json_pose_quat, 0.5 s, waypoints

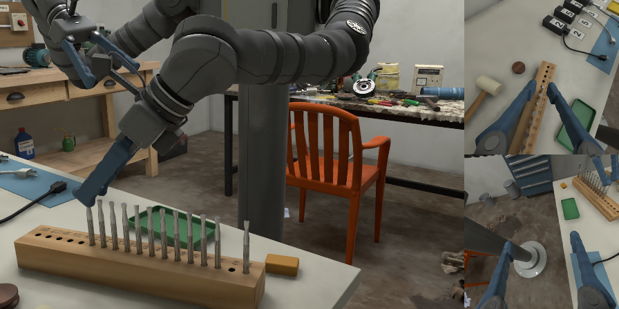R 386 -239 252, 5 75 -66, 98 -16 -12, 124. L 743 -23 138, 16 -64 -75, -97 -24 0, 25. Camera 1197 368 367, -89 -35 -30, -36 93 0
{"right": {"position": [0.386, -0.239, 0.252], "rotation": [0.304, -0.711, -0.571, -0.277], "gripper": 0.124}, "left": {"position": [0.743, -0.023, 0.138], "rotation": [0.217, 0.735, -0.578, 0.281], "gripper": 0.025}}

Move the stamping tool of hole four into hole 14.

{"right": {"rotation": [0.303, -0.711, -0.572, -0.276]}, "left": {"position": [0.734, 0.137, 0.158], "rotation": [0.232, 0.726, -0.580, 0.287]}}
